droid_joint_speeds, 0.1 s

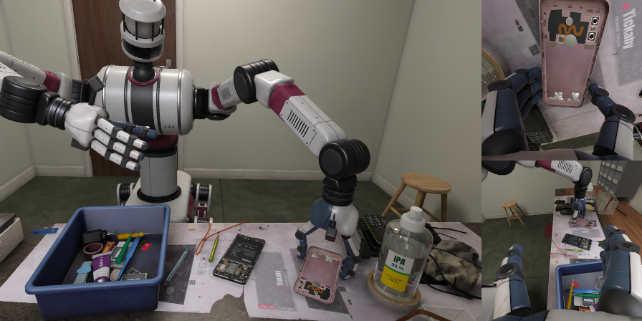R joints 156 28 58 95 15 -33 1, 669 77 237, 0 94 -34, 100 0 0, 126, tips 0 -75 145, 23 74 147, 0 74 147, -23 74 147. L joints 150 13 -22 52 16 -64 31, 774 471 17, 1 1 -100, -52 -86 -2, 75, tips 0 53 144, 23 -40 146, 0 -40 146, -23 -40 146. Torso joints 30. Camera 1277 206 431, -93 12 -35, 10 99 6

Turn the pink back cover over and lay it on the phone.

[0.00, 0.00, 0.00, 0.00, 0.00, 0.00, 0.00, 0.00, 0.000, 0.000, 0.000, 0.000, 0.000, 0.000, 0.000, 0.000, 0.000, 0.000, 0.000, 0.000, 0.00, 0.00, 0.00, 0.00, 0.00, 0.00, 0.00, 0.53, 0.000, -0.075, 0.004, 0.000, -0.026, 0.001, 0.000, -0.025, 0.001, 0.000, -0.025, 0.001, 0.000]
